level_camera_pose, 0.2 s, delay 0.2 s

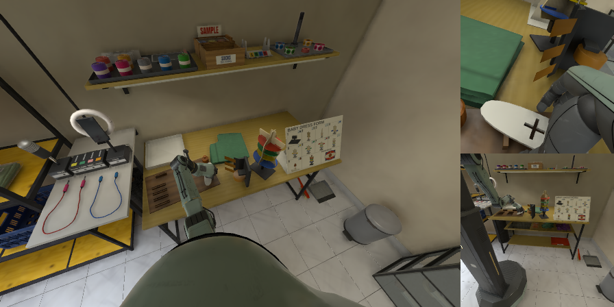R -142 829 578, -2 95 30, 100 1 3, 46, tips 19 12 149, 20 101 150, 8 53 90, -14 48 80. Base. Head -11 48. Camera 1663, 0 74 67, 100 0 0
R465707394498595530600501503046t500500500i500500500m500500500r500500500 B500500500 E500500

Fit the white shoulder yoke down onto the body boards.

R465707394498595530600501503037t500506500i500493500m500500499r501500500
